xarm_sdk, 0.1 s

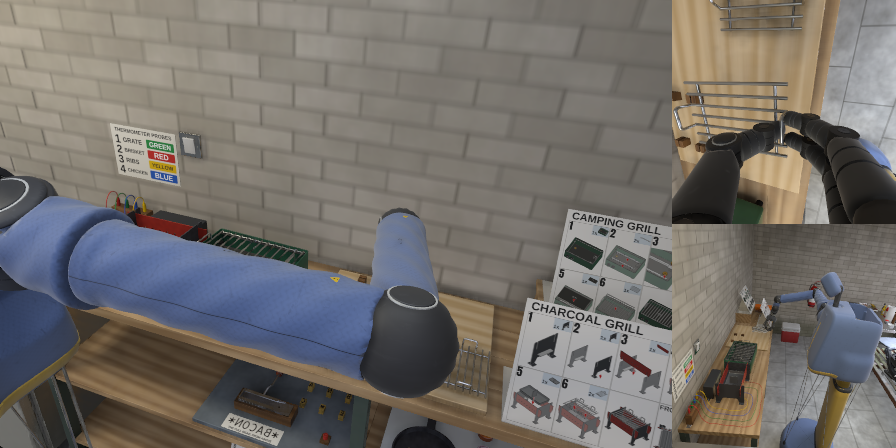R 616 -646 139, 24 3 -97, -96 -13 -24, 0, tips 0 -10 175, 15 8 177, -15 12 177. Base. Camera -262 -894 932, 80 37 -48, 44 -90 5
arm.set_servo_cartesian([615.7, -646.5, 138.9, -165.9, -0.1, -82.5])
arm.set_gripper_position(0)
arm.move_thumb(0.0, -9.6, 175.3)
arm.move_index(15.2, 8.4, 177.3)
arm.move_middle(-15.2, 11.9, 177.1)
base.move(0.0, 0.0, 0.0)

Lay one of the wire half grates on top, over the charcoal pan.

arm.set_servo_cartesian([616.1, -600.6, 166.1, -166.0, 0.2, -82.4])
arm.set_gripper_position(1)
arm.move_thumb(0.0, 9.1, 165.5)
arm.move_index(15.2, -6.4, 170.4)
arm.move_middle(-15.2, -3.2, 171.1)
